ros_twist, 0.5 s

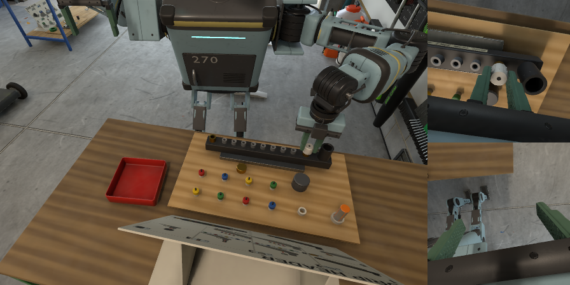R 253 -350 324, 0 0 -100, 0 -100 0, 110. L 455 280 92, 0 0 -100, 22 98 0, 24. Base. Camera 942 42 629, -67 -5 -74, -7 100 -1

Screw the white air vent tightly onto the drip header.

right_twist: {linear: {x: 0.000, y: 0.000, z: 0.000}, angular: {x: 0.00, y: 0.00, z: 0.00}}
right_gripper: {position: 0.110}
left_twist: {linear: {x: 0.000, y: -0.001, z: 0.000}, angular: {x: 0.00, y: 0.00, z: -0.42}}
left_gripper: {position: 0.000}
cmd_vel: {linear: {x: 0.000, y: 0.000}, angular: {z: 0.000}}
